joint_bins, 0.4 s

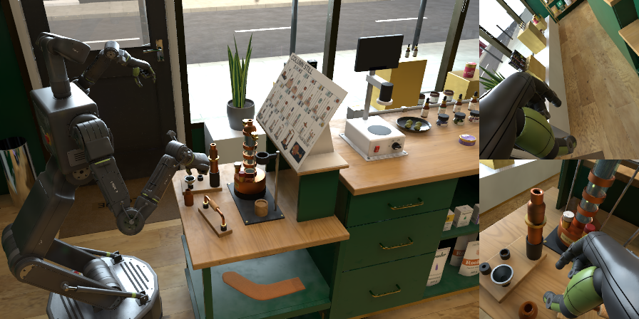R joints 1 33 8 131 45 -84 35, 413 -244 176, 6 42 -91, 99 -12 1, 22, tips 15 21 124, 15 72 125, 6 44 74, -10 40 66, -22 39 60. L joints 52 59 -15 120 64 -94 27, 470 305 383, 17 -3 -98, -97 17 -18, 31, tips 15 -15 124, 15 -78 125, 6 -43 74, -10 -40 66, -21 -39 59. Torso joints 402. Base. Camera -275 -1538 1074, 50 71 -50, 82 -58 -1

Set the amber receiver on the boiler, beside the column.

95 115 125 120 125 164 105 59 128 128 128 128 128 128 128 128 128 128 128 128 128 128 128 128 128 128 128 128 128 128 81 128 128 128 128 128 128 128 128 128 128 128 128 128 128 128 128 128 128 128
